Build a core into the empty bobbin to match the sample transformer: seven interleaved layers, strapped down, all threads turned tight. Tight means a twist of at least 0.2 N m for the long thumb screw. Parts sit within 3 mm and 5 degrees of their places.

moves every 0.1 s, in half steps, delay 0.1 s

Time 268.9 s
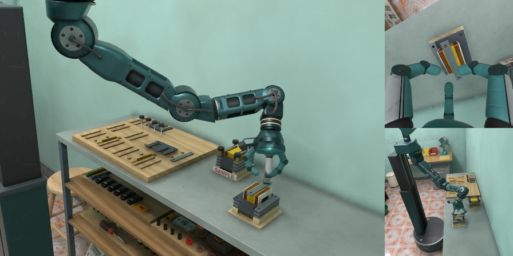C521 R557633497500600500505500600037t500473637i524514636m477513636e492580506

R509500487501428499500
R509500487500428497500
R508498488499434499500
R507498490500442500500
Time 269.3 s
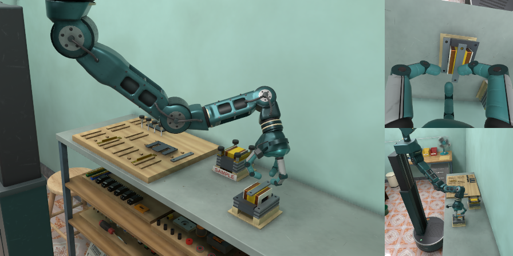C521 R559632494500600501455500589037t500473637i524514636m477513636e487588504

R504500493500458500500
R503500494500474500500
R501500499500488500500
R500500500
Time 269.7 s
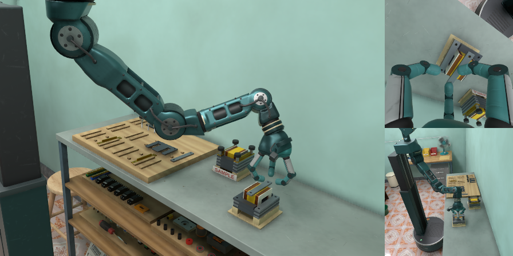C521 R560632493500600500429500570037t500473637i524514636m477513636e484591501

hold
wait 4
Rt500494500i505503500m495503500
Rt500491505i509505508m490506508
Rt500485513i513508515m486508515
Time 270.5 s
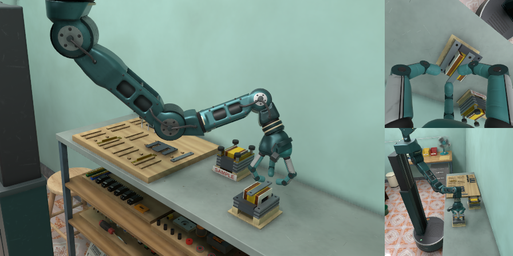C521 R560632493500600500428500569039t500472637i524514636m476514636e484592501

Rt500484514i512507513m488507513
Rt500483509i515509508m485509508
Rt500483504i516509503m485509503
Rt500482501i517510501m483510501
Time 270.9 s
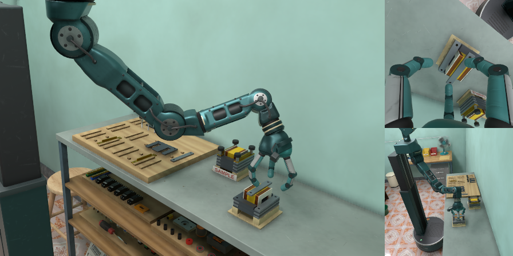C521 R560632493500600500428500569076t500453651i540523651m460523651e484592501

Rt500481500i517510500m483510500
Rt500484500i516509500m484509500
Rt500481500i516509500m484509500
Ri512507500m488507500
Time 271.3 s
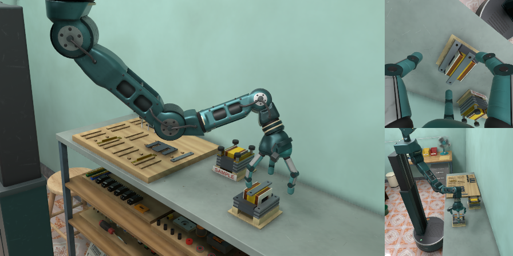C521 R560632493500600500428500569124t500430653i561535653m439535653e484592501

hold
Rt500496500
Rt500498500
hold
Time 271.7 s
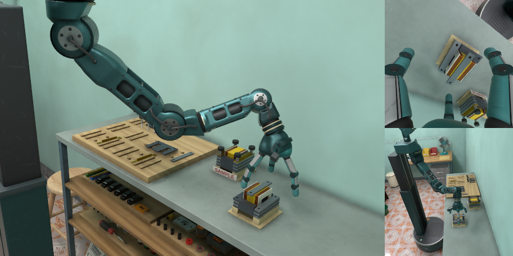C521 R560632493500600500428500569148t500416653i573542652m427542652e484592501

Rt500501500
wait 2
R500504500
R501512501
R503522503500500497500
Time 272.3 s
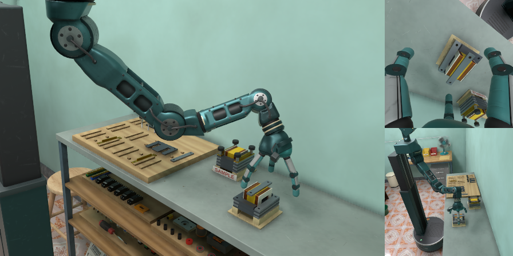C521 R560632493500600500428500569148t500416653i573542652m427542652e484592501

R506528503
R504530501
R501526501
R500520500
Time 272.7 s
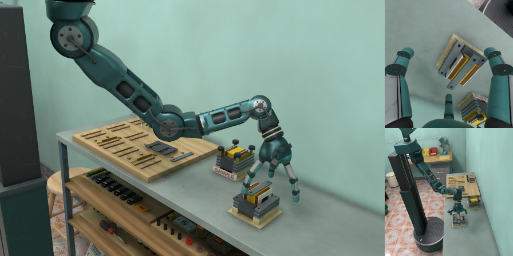C521 R561638493501600500428500569148t500416653i573542652m427542652e483592501

R500512500
hold
hold
hold
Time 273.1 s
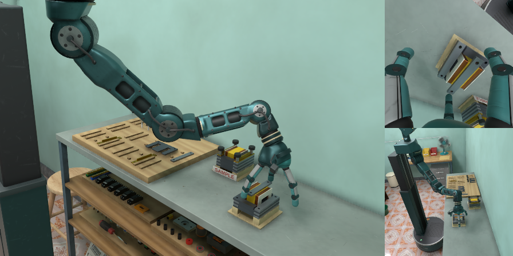C521 R561641493501600500428501569148t500416653i571541653m429541653e482593501

Ri498499500m502499500
hold
Ri498499500m503499500
Ri497498500m503498500
Ri496498500m504498500
Ri496498500m504498500
Ri496497500m505497500
Ri495497500m505497500
Ri495497500m505497500
Ri496497500m505497500
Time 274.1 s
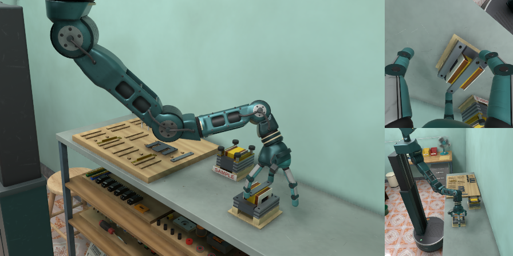C521 R561641493501600500428501569138t500416653i564537653m436537653e482593501

Ri495497500m505497500
Ri494496500m506496500
Ri493496500m507496500
Ri491495501m509495501
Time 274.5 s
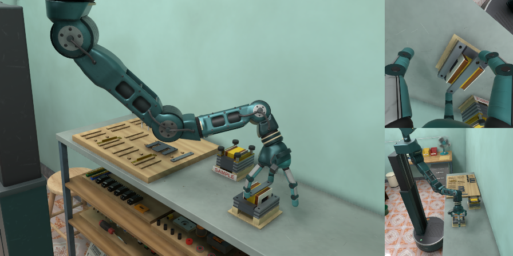C521 R561641493501600500428501569136t500416653i564537652m437536652e482593501

R499496501i489494502m510494502
R496492504
R488488510
R479486516
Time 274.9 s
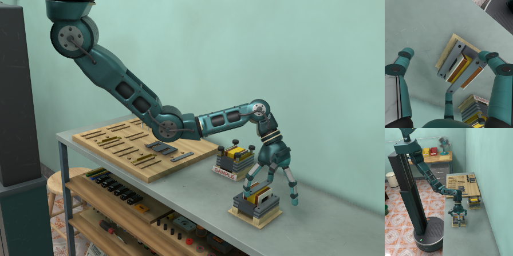C521 R560640494501600500428501569136t500416653i563536652m437536652e482593501

R470486524
R467490527
R473496524500498503500
R482496516
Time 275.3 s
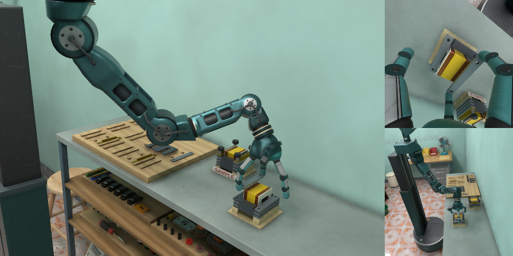C521 R554638498501600500427501569136t500416653i563536652m437536652e478597503

hold
R497500500
hold
hold
R500498500
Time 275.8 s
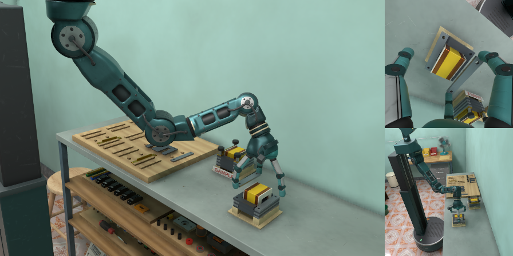C521 R553637500500600500427500568136t500416653i563536652m437536652e477598504

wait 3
R500502500
R500508500
R500516500
R500522500500498500500
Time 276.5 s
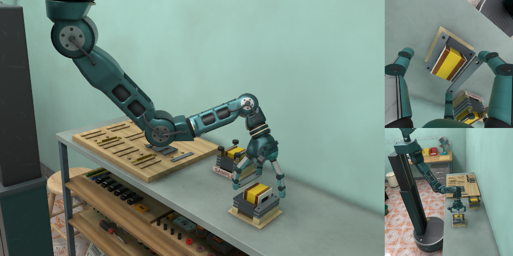C521 R553639500500600500427500568136t500416653i563536652m437536652e477598504

R500526500
R500530500
R500528500
R501522499
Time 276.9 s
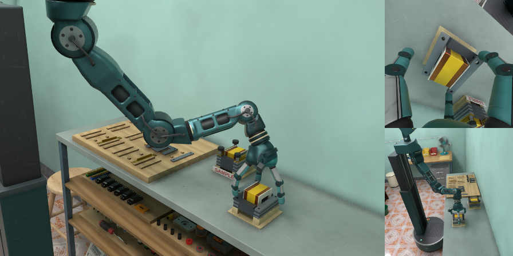C521 R553645500500600500426500568136t500416653i563536652m437536652e476599504

R501516499
R501510499
R501506499
hold
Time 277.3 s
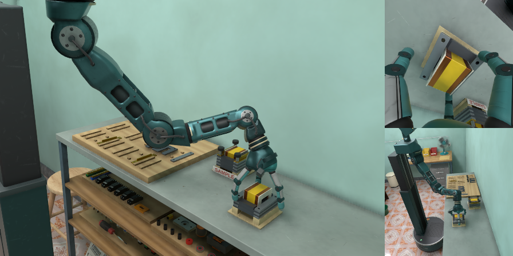C521 R553648500500600500426500568136t500416653i563536652m437536652e475599504

hold
hold
R500500500i501501502m499501502
Ri498499503m502499503
Ri496498504m504498504
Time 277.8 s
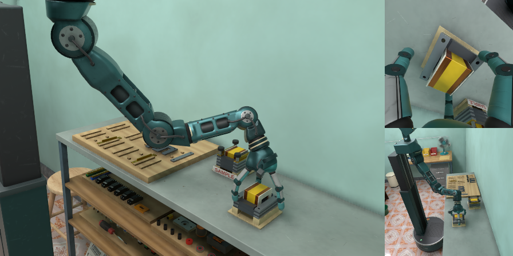C521 R553648499500600500426500568137t500416653i564537652m437537652e475599504

Ri497498503m503498503
Ri500500502m499500502
Ri505503499m494503499
hold
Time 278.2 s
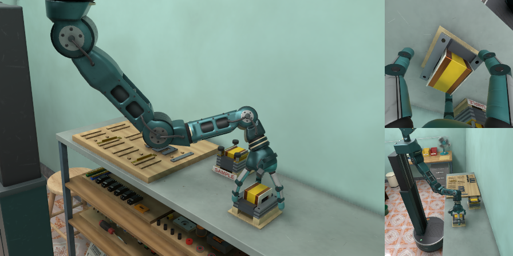C521 R553648499500600500426500568139t500416653i565537655m435537655e475599504

Ri510506496m491505496
Ri506504498m494503498
hold
hold
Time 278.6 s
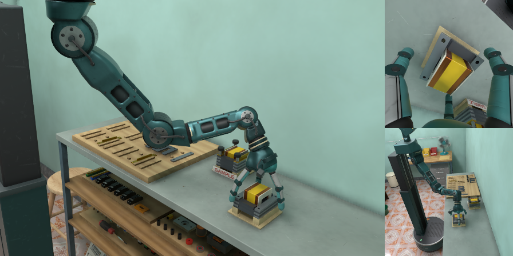C521 R553648499500600500426500568148t500416653i574542652m426542652e475600504

hold
R500498500
R500492500
R500482500
R500472500
R500464500
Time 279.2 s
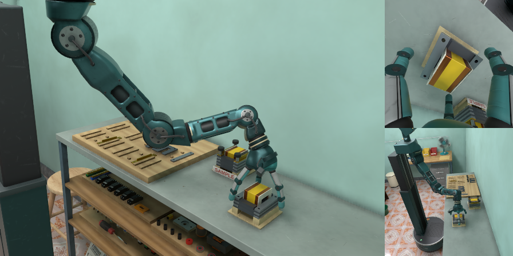C521 R553646499500600500426500568148t500416653i574542652m426542652e475599504

R500462500
R500470500
R500478500
R500488500
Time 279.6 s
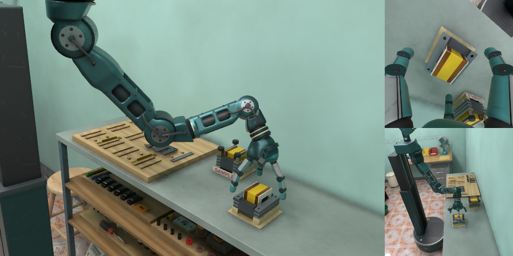C521 R553639499500600500426500568148t500416653i574542652m426542652e477598504

hold
hold
hold
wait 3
R492496512500494500500t500506500i495497500m505497500
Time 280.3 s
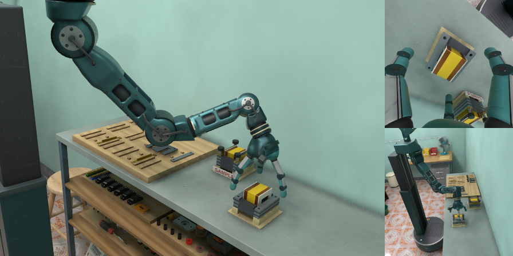C521 R553638499500600500426500568148t500416653i574542652m426542652e477598504

R481492526500488500500t500511500i490494500m510494500
R464488548501478499500t500511500i490494500m510494500
R450486568500470497500t500509500i490494500m510494500
R442488586499462499500t500506500i490494500m510494500
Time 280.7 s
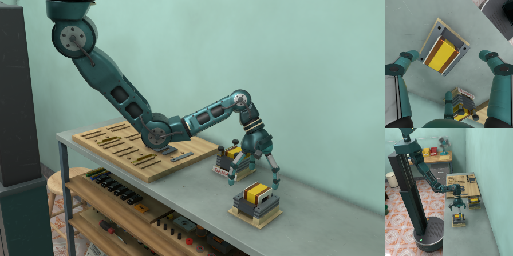C521 R548636507501600501419501558129t500427653i563537653m437537653e473601506

R437496597500458500500t500505500i490494500m510494500
R434508600500456500500t500505500i490494500m510494500
R433516599500456503500t500506500i490494500m510494500
R430520593500458503500t500507500i490494500m510494500
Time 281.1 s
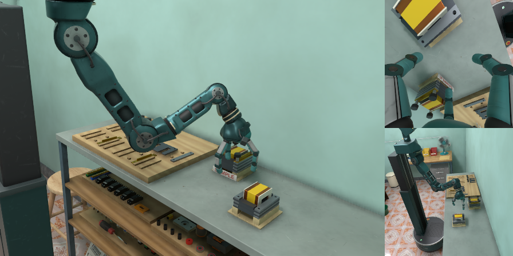C521 R534636527502600500405502531106t500434653i551530653m449530653e462607511

R421520588500460503500t500508500i490494500m510494500
R414518581500462503500t500509500i490494497m510494497
R408514575500464503500t500509499i490494492m510494492
R405510573501462501500t500509499i490494488m510494488
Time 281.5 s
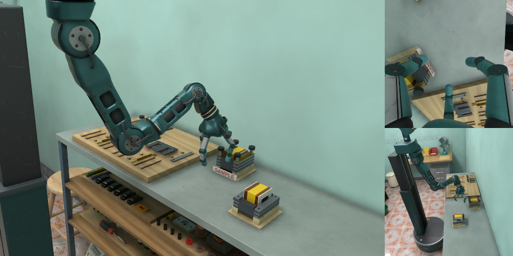C521 R517640545501600499400501502080t500444653i539522651m461522651e451612515

R405508573501460501500t500509500i491495487m509495487
R411508578501458501500t500512494i496498493m504498493
R420508586500458503500t500512490i497498495m503498495
R431510594500456503500t500511486i499499498
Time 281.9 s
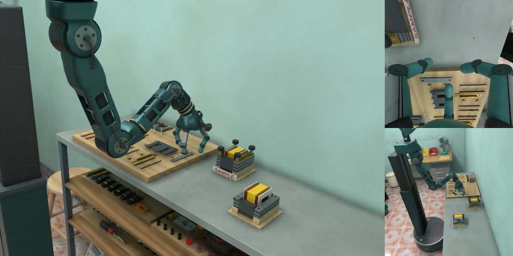C521 R497641562501600500404501472055t500458649i529517638m471517638e440615515

R441510604501456501500t500509493i496498498m504498498
R447510609501456501500t500509500i490494495m510494495
R450510609501458501500t500499501i501500500m499500500
R457506599501462501500t500500496i502501501m498501501
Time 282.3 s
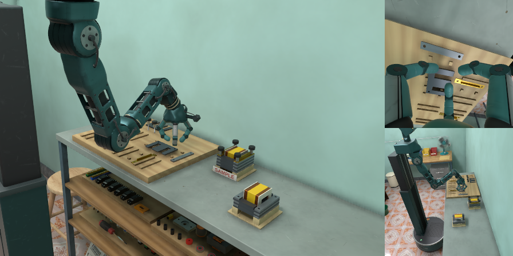C521 R484644584500600499418499442038t500470641i522513634m478513634e438613522

R462504588501466501500t500498496i506503503m494503503
R473502565503476500500t500500497
R483500542503486500500
R494498519503494500500t500500499
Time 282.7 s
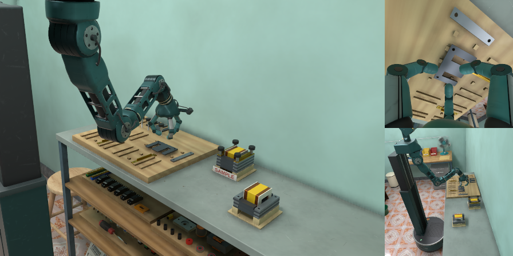C521 R477645600500600499432499426046t500468637i527516637m473516637e438610532

hold
hold
hold
hold
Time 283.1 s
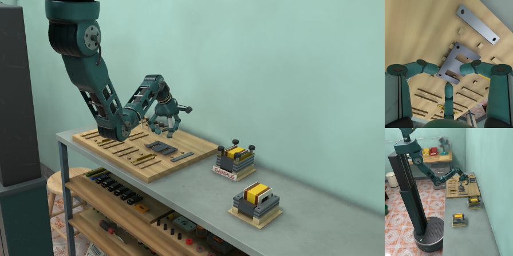C521 R476644602500600500434500425047t500468636i528516637m472516637e438609533

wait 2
R500508500
R500516500
R500528500
R500536500
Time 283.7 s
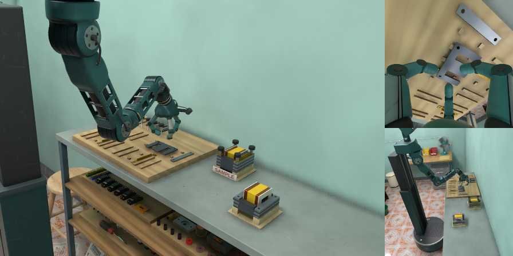C521 R476646602500600500434500425047t500468636i528516637m472516637e438610532

R500540500
R500538500
R500530500
R501522499
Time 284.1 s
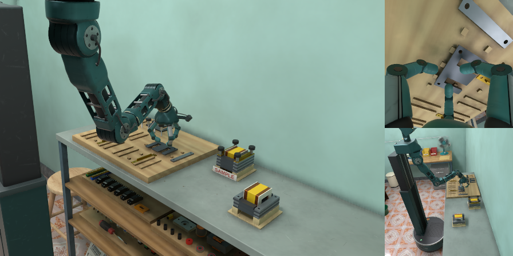C521 R477654602500600500434500425047t500468636i528516637m472516637e437610531

R500514500
hold
R500502500
hold
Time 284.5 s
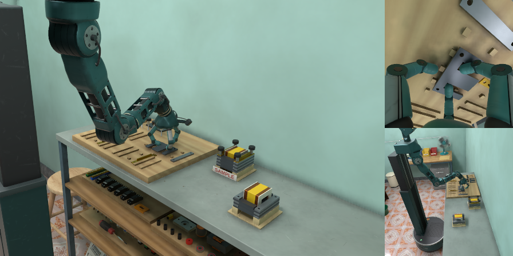C521 R477657602500600500434500425046t500468636i527516637m473516637e437611530

hold
Rt500504500i495497500m505497500
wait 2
Rt500505500i500500499m500500499
hold
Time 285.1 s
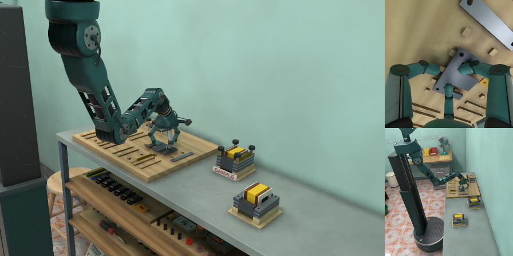C521 R477657602500600500434500425041t500472636i525515637m474515638e437611530

Rt500504500
Rt500503500
hold
Rt500502500
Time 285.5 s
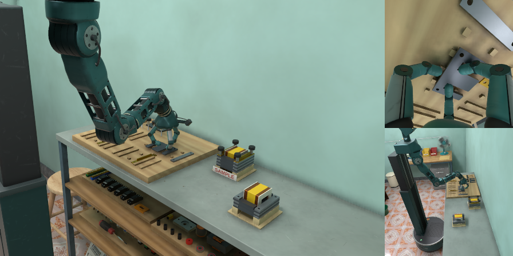C521 R477657602500600500434500425038t500477636i526515636m474515636e437611530

Rt500502500
Rt500502500
Rt500502500
Rt500502500
hold
Rt500502500
hold
Rt500499500
Rt500503497i492495496m509495496
Rt500501498i495497498m506497498
Ri494497497m506496497
Ri493496497m507496497
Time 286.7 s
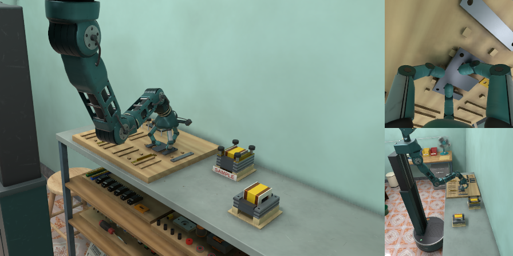C521 R477657602500600500434500425035t500482635i525515636m474515636e437611530

Rt500501499m508496496
Rt500502499i492495496m508495496
Ri491495495m509495495
Rt500503499i490494495m510494495
R500496500t500503498m511494494
R500492500t500504498i489494494
R503482497i488493493m512493493
R507470490500502500500i487493492m513493492
R518464475499510501500t500504498i486492492m514492492
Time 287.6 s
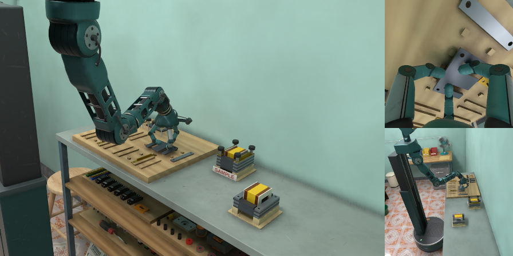C521 R477655601500600500434500425034t500483634i525515637m474515637e437611530

R534464455499518501500i486492491m514492491
R549468433501526501500t500505497i485492491m515492491
R562474413501534501500i484491490m516491490
R569480403500540500500t500506497m517491490
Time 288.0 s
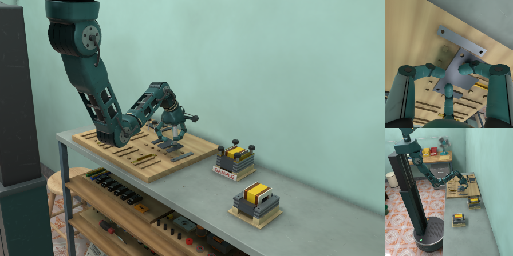C521 R485648591500600501423500436034t500483635i525515637m474515637e439612527

R573482401499542501500i483491489m517491489
R573484401499542501500t500507496i482490488m518490488
R574484403500542500500i481490488m519490488
R574484403499544499500i481490487m519490487
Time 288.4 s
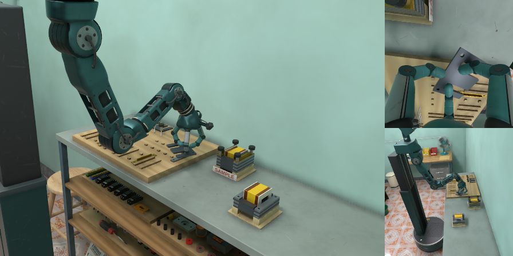C521 R500645569499600502407500463034t500483635i525515637m474515637e442613519

R574484403499544501500t500508495i480489486m520489486
R577484402499542501500i480489486m521489486
R580486405499540501500t500509495i479489485m521489485
R579486407499540501500t500509494i478488484m522488484
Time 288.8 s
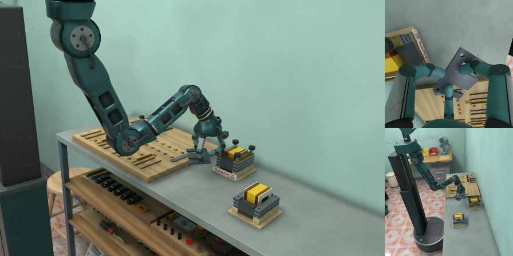C521 R517642549499600502400499494034t500483635i525515637m474515637e448613515

R580484408499540501500i478488484m522488484
R579484407497538500500t500510494i477488483m523488483
R579484407499536501500i477488482m524488482
R577486405499536501500t500511493i476487482m524487482
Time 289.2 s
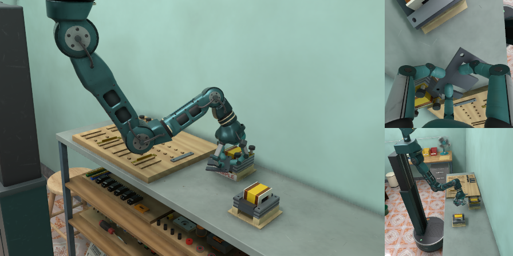C521 R534639529498600502403498522034t500483635i525515637m474515637e459609512

R577486405499534501500
R577488405499534501500
R576490404499532501500
R576492404499532499500
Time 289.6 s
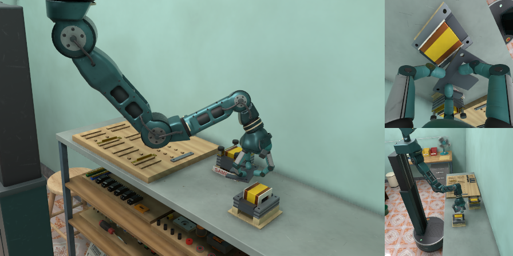C521 R551637508497600503412496547034t500483635i525515637m474515637e473601506

R576494404499530499500i476488482m524488482
R569498411499526499500t500510494i476488482m524488482
R562500421500522500500i476488482m524488482
R547500440500518500500i476488482m524488482
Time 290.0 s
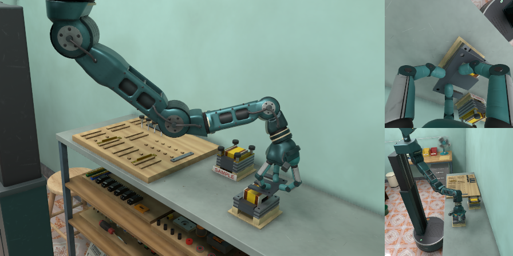C521 R566637488497600503423496564034t500483635i525515637m474515637e487588499

R533498462499512499500i476488482m524488482
R516498482499506499500i476488482m524488482
Ri476488481m524488482
Ri476488481m524488482
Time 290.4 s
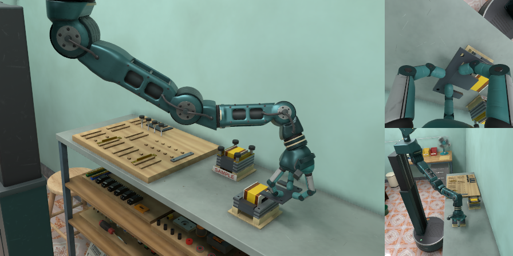C521 R572637481497600503429496570034t500483635i525515636m474515637e495577494

Ri476488481m525488482
R500498500i476488481m525488482
Ri476488481m525488481
R500498500i475488481m525488481
Ri475488481m525488481
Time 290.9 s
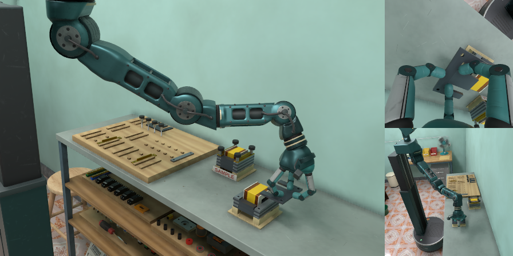C521 R572637481497600502429496570034t500483635i525515636m474515637e495576494

R499502501i476488481m525488481
R499516501i476488481m525488481e500520500
R499532501i476488481m525488481e500538500
R500542500i475488481m525488481e500548500
